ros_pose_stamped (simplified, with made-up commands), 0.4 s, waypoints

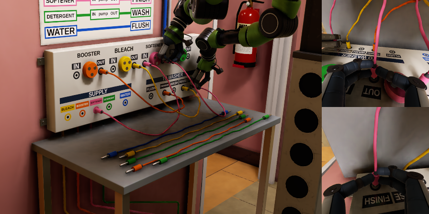R 555 -328 70, 25 13 -96, -10 99 11, 4, tips 0 -10 126, 12 11 130, -12 12 131. L 555 -129 206, 25 -11 -96, 5 99 -10, 4, tips 0 9 126, 12 -12 130, -12 -14 132. Base. Camera -532 1157 530, 63 -72 -29, -75 -66 4
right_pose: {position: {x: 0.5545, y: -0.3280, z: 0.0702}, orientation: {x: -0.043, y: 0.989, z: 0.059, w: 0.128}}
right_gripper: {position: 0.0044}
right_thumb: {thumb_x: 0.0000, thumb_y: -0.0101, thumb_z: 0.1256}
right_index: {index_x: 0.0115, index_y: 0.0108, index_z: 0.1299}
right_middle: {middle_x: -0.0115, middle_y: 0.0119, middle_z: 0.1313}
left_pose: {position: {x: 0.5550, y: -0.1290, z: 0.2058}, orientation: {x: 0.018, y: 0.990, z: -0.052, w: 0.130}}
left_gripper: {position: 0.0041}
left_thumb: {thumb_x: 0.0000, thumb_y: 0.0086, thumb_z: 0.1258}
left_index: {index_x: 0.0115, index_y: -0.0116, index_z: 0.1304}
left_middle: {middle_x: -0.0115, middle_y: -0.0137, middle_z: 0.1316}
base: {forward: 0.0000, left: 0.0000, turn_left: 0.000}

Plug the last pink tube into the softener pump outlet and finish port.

right_pose: {position: {x: 0.5870, y: -0.3237, z: 0.0768}, orientation: {x: -0.044, y: 0.989, z: 0.059, w: 0.132}}
right_gripper: {position: 0.0000}
right_thumb: {thumb_x: 0.0000, thumb_y: 0.0078, thumb_z: 0.1116}
right_index: {index_x: 0.0115, index_y: -0.0062, index_z: 0.1190}
right_middle: {middle_x: -0.0115, middle_y: -0.0081, middle_z: 0.1173}
left_pose: {position: {x: 0.5867, y: -0.1271, z: 0.2126}, orientation: {x: -0.002, y: 0.990, z: -0.052, w: 0.130}}
left_gripper: {position: 0.0000}
left_thumb: {thumb_x: 0.0000, thumb_y: -0.0104, thumb_z: 0.1108}
left_index: {index_x: 0.0115, index_y: 0.0064, index_z: 0.1184}
left_middle: {middle_x: -0.0115, middle_y: 0.0073, middle_z: 0.1176}
base: {forward: -0.0006, left: -0.0001, turn_left: -0.001}
